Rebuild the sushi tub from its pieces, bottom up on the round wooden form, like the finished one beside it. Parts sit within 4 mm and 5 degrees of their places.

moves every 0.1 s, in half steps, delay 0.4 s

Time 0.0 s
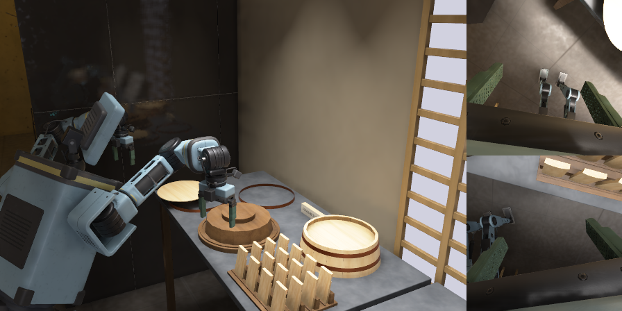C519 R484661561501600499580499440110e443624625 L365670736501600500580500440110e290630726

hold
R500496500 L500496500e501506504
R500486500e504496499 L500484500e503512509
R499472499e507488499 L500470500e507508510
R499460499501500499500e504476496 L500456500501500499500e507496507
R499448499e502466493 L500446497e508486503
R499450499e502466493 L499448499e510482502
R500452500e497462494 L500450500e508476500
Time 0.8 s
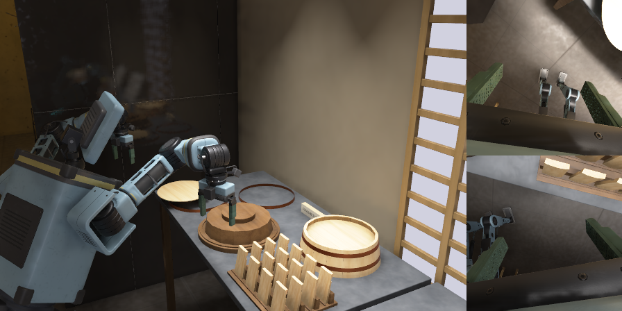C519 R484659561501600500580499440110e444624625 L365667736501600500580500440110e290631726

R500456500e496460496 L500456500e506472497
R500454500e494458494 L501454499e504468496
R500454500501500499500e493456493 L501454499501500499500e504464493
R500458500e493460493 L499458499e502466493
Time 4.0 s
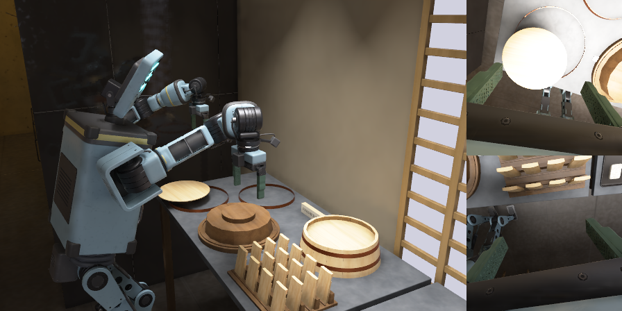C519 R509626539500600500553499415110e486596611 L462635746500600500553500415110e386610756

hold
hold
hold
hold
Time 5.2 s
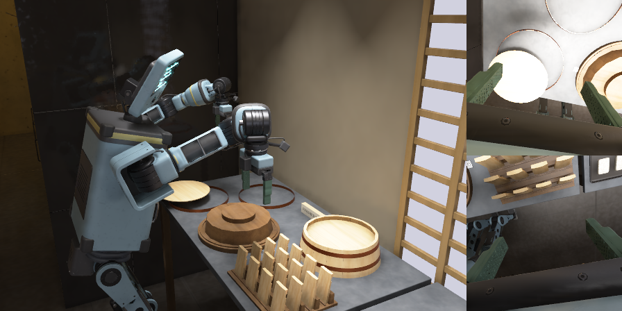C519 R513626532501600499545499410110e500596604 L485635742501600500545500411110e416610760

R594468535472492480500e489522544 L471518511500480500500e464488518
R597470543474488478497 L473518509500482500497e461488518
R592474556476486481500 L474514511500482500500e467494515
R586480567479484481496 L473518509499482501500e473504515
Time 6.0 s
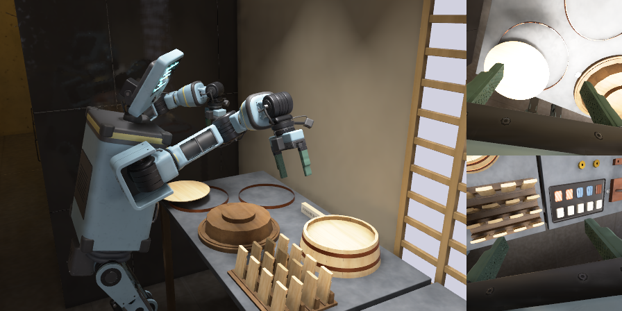C519 R546615546526592470549460422106e494598619 L475641745501600500564500423107e405607765

R554506595493478487500e485538534 L476516509500484500500
R547506593495480489500e495554524 L479514509500484500500
R528506559497488494500e508554506 L486508505
R511506520499494499500e519546491
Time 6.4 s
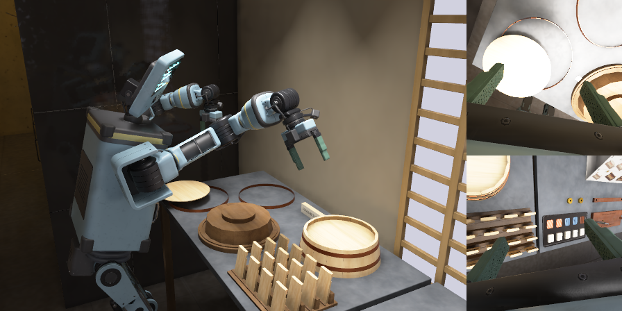C519 R562613564542584466554447435106e490603628 L470644747500600500573500432107e400609768

Re522538482 L500498497500500500497
Re522538476
R499498499e522536474 L500500500
Re522534474
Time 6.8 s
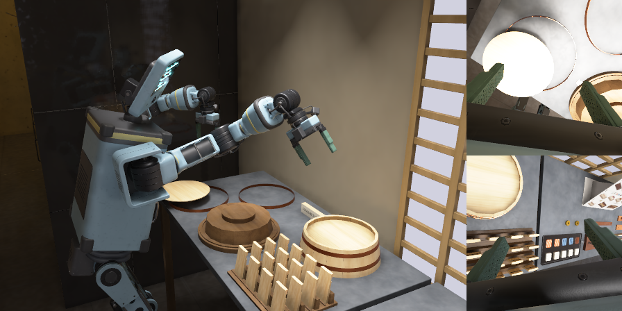C519 R570614580550580468558441444106e489613633 L466647749500600500579500439107e395610770

R508506523500496500497e510532488 L494506503500496500500
R521512566499486496500 L486508505500490500500
R527514598499478493500 L479510509500486500500
R524522609500476494500 L474518511499484501500
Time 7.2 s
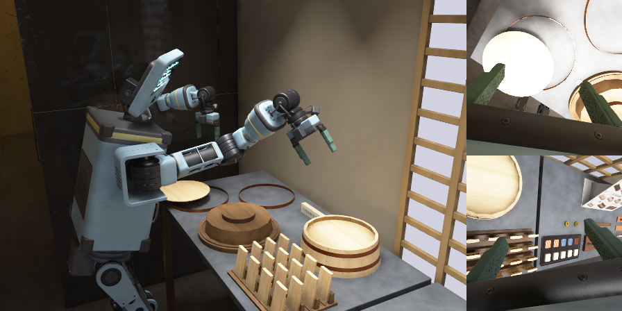C519 R570614580551580469558441444106e493621628 L466646749500600500579500439104e395610770

R519522609500476494500e475524529 L476514509500484500500
R513526609500476497500e480534522 L479514507500484500500
R506528608501478499500e487540512 L479514507500484500497
R499530609504478499500e491544505 L477516508500484500500
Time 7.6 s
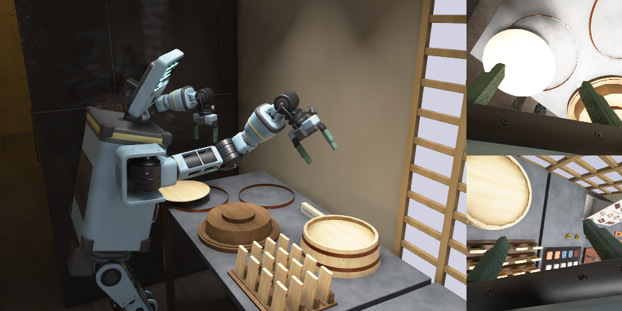C519 R574617595556579474562439451103e492627630 L463648750500600500584500445104e392611771

R493528609504476499497e493542498 L479512509500484500500
R486532607504476502500e489538503 L476514509499484501500
R481534607504476502500e490534504 L477514508499486501500
R475534607506476503500e492534500 L477514508500486500500
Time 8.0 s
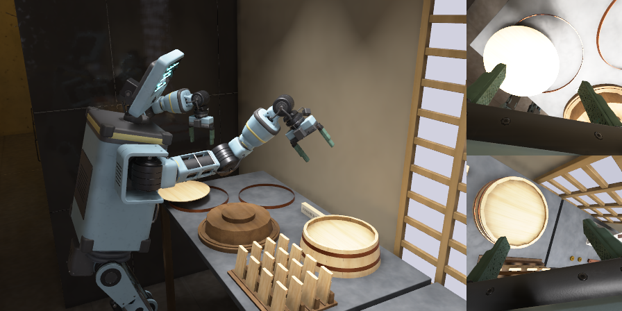C519 R576623618561577484569438462103e488634635 L458652751500600500590500456101e387613773

R468532603504476504500e494532497 L477512508500484500500
R462532600506476506500e496530496 L477514508500484500500
R457536599506478506500e496528496 L477516508500484500497
R451532596506478506500e494524494 L477514508500484500500
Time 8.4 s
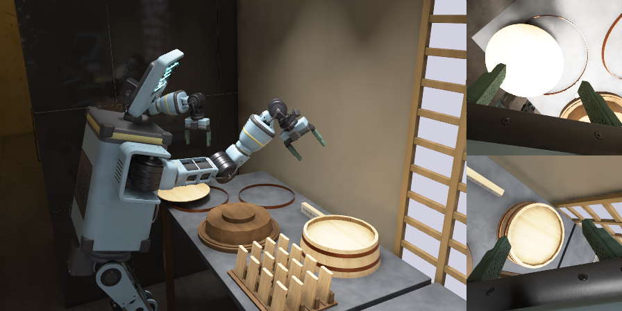C519 R572630642562578497575439473100e486642635 L453655753500600499594500466101e381615774

R446532594505478509497e497520494 L476514509500484500500
R440532591505478509500e497518494 L476514509500484500500
R434532588504478510500e497516497 L476514509500484500500
R430528583504478510500e497512497 L479514509500484500500
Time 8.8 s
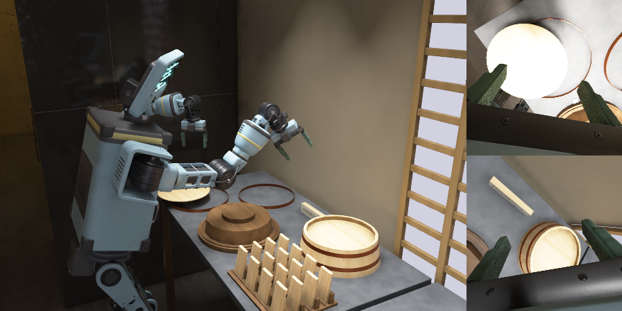C519 R563637664559580510581443484100e485649635 L448658755500600500598500478098e376616775

R426532579503478511500e499512496 L477516508499484501500
R422526575503478511500e499508496 L477514508500484500500
R415528570503478511500e499508499 L476516509500484500497
R411528566501480513500e499506499 L474516511500484500497
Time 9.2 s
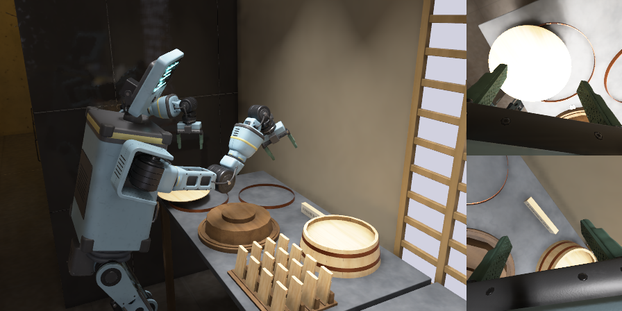C519 R550644683550584521586449496097e483653634 L443661757500600500599500490098e370618775

R408528560500480514497e500502500 L474514511500482500500
R405526554500480514497e500500500 L474516508500482500500
R401528547498480513500e500498500 L474516508499482501500
R397528540495480513500e500496500 L473516509499482501500
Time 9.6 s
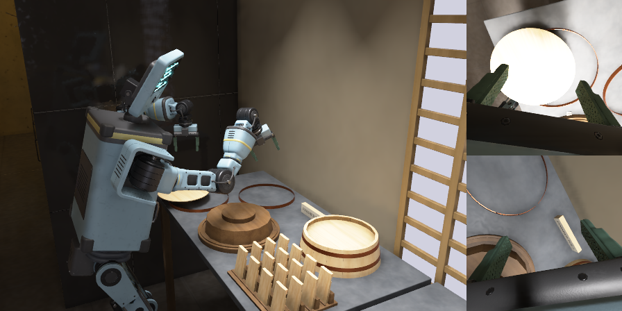C519 R532651699539587529590456510097e483655633 L438664759500600499600500502095e364620775

R396528533494482514500e501494501 L473516509500482500500
R393528524493482515500e503492503 L473518509500482500500
R394528516490482515500e503488503 L473516512500480500497
R392530506487482512500e503486503 L471518511500480500500
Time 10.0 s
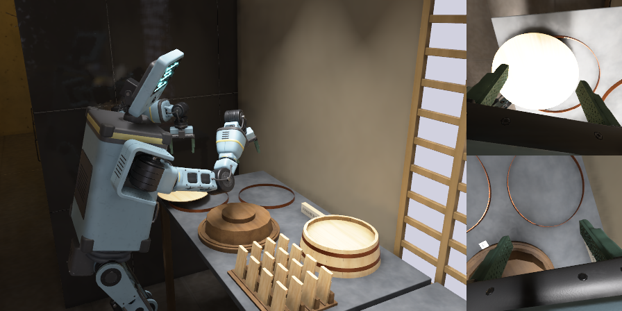C519 R511658710526591532591465523094e482656633 L432668761500600499599500516095e358622775

R393534498484484512497e504486504 L471518511500480500500
R393536486481486512500e504484504 L470520512500480500500
R397538474479488512500e504482504 L470520512500478500500
R402538464477490511500e504480504 L469520511500478500500
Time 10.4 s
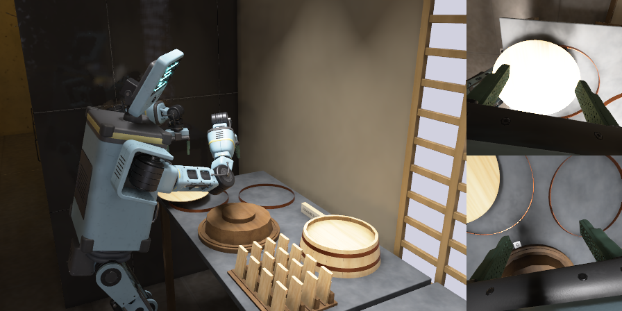C519 R488665714513595527590477537094e483654634 L426671763500600499595500530092e351623774

R416550461477490508500e507482502 L473532509500482500497
R436566467480492505500e510484496 L477552508500486500497
R461570476487496504500e512488492 L486562505500490500500
R485562490e512490492 L494560503
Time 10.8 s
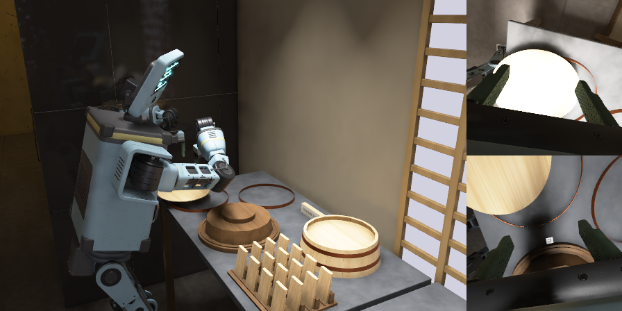C519 R465673710503599514587491548091e483651635 L420676766501600499590500544092e344625772

R497542497e507494493 L500542500
Re503498497 L500520500
R501502501
hold
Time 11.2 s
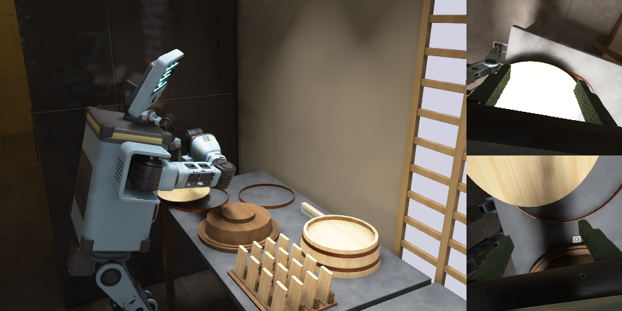C519 R453687704499600501585500552091e485648634 L415687767501600499585500553089e339627770

hold
R501522501 L501520499
R501546504499500501500 L504544499
R500564506 L504562499
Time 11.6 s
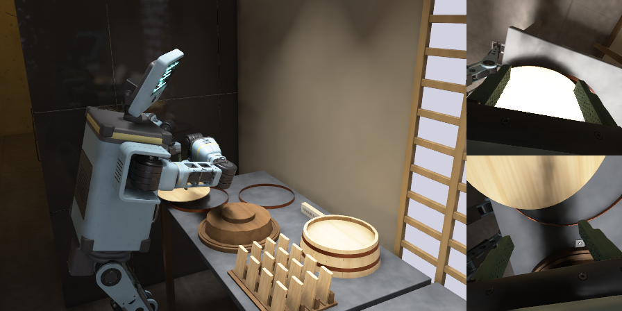C519 R453691704499600502585500552091e486648633 L415691767501600499585500553089e339627770

R500568508 L504566499
R498562507 L503560497
R497546506 L503548494500500500500
R494532508 L504532490
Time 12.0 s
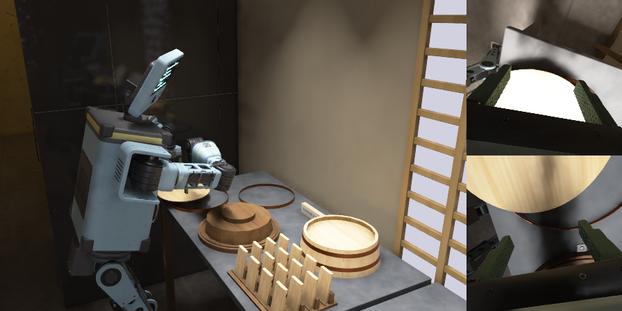C519 R454698704498600501585501552091e485650633 L416697767501600499585500553089e340628770

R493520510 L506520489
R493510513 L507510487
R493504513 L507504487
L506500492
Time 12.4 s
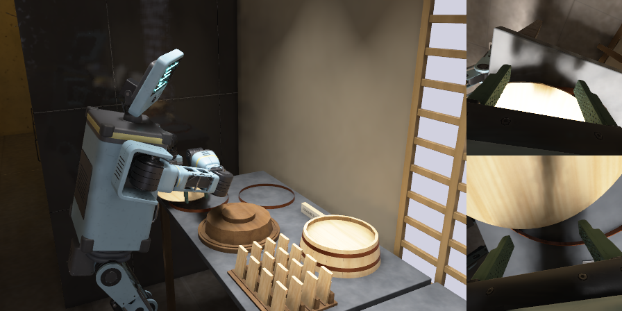C519 R453710706498600501585501552091e482656633 L417709766500600499585500553089e344629771

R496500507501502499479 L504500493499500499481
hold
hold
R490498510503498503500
